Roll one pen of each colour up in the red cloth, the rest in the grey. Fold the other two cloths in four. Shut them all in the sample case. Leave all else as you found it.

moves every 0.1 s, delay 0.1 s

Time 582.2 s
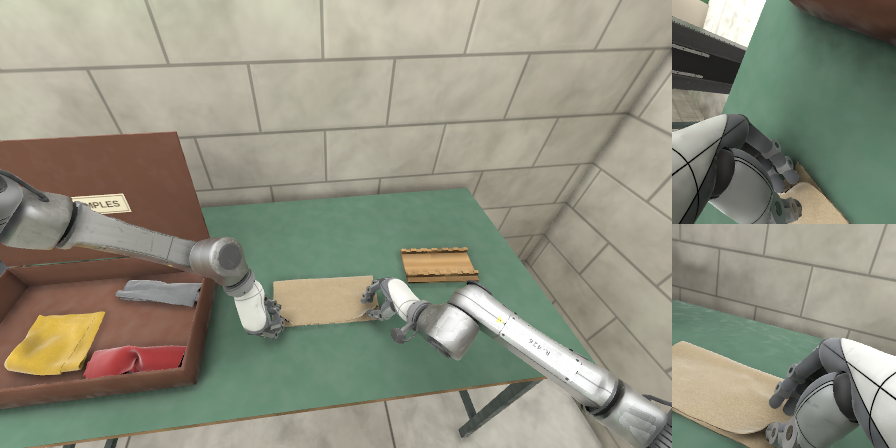C543 R519666353452586518485472595023t515530634i526569636m507571636r489544569e621626273 L463667346540579546485456588023t515470635i526432636m507429637r489456567e389556313

R501500496498500499500 L501500497495501500500t500502500
R500500497498500500500 L500500497495500500500m500501500r500500501
R500500497498500500500i500499500 L500499497496500499500
R500500497498500500500 L500499497496500499500
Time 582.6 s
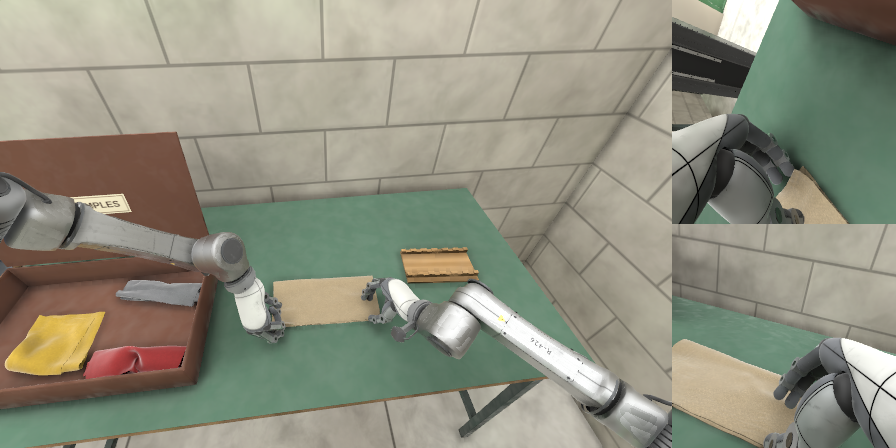C543 R520666352453587515485475596035t514525634i525577636m507576635r489543572e621626272 L463667344541582540485462591035t514475635i525424635m507423636r489456571e389558313

R500500496497500500500 L500499497496500499500
R500500497 L501500497495500499500
R501499495498500499500 L501500495495500500500
R501500490497500499500 L501500490495500500500
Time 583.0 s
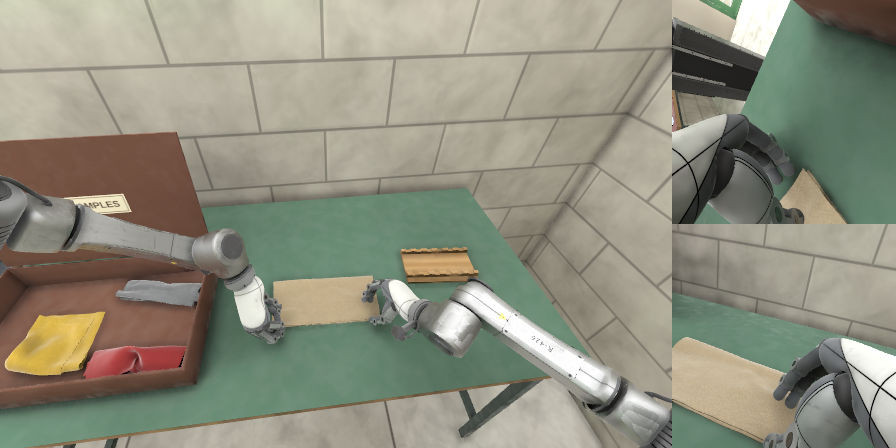C543 R520666351453588512485479596035t514525634i525576636m507576635r489543572e622625273 L463666343542584535484469594034t514475635i525424635m507424636r489456571e389559313

R502499484496500499500 L502498484494500499500
R502496480495500500500 L502496480493500499500
R502491481494500500500 L502491481492500499500
R502486485494499499500 L502485486492500499500
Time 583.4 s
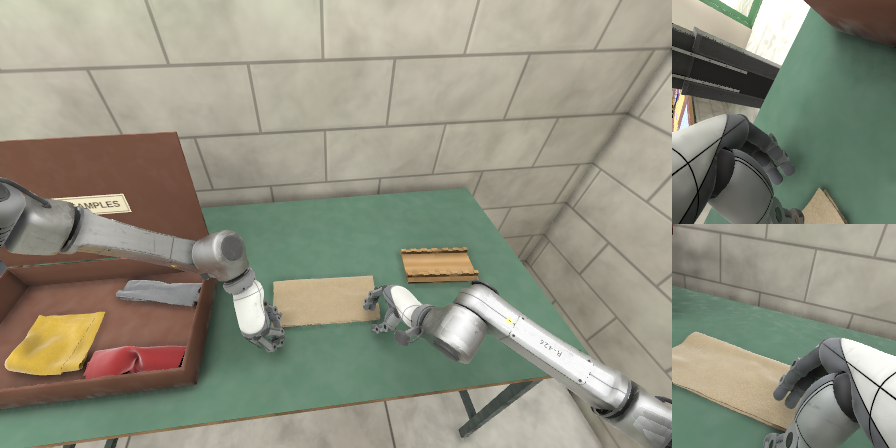C543 R521664344454589507485485598035t514525634i525576636m507576635r489543572e624624272 L464665336543586527484478596034t514475635i525424635m507424636r489456571e389559313

R501481491495499498500 L501480492493500500500
R499478498495500496500 L501478498495500501500
R498477504496500495500 L500477503496500503500
R498477508496500493500 L500478508496500504500e509481506
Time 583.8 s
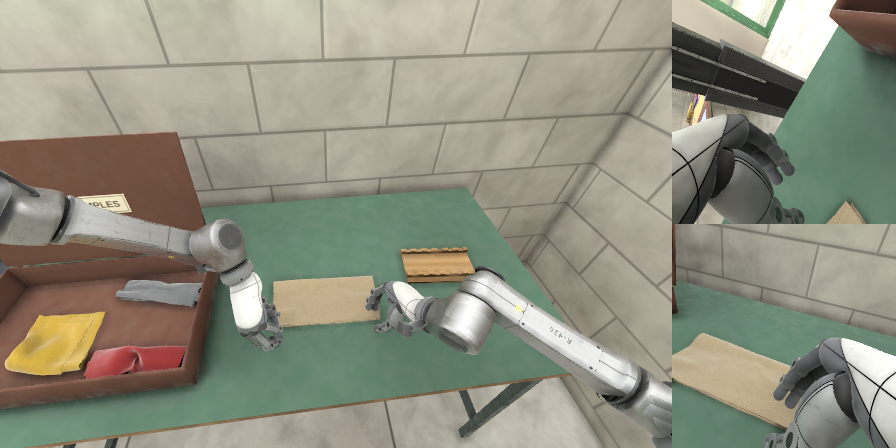C543 R521656341458591500484493598035t514525634i525576636m507576635r489543572e625621276 L465656334543588519484486598034t514475635i525424635m507424636r489456571e388555313

R497479509497500493500 L500480510496499504500
R497482508497500494500e494489532 L500483508497499504500
R498486506498500495500e495489526 L499486506498500503500
R499489505498500496500 L500490504499500502500
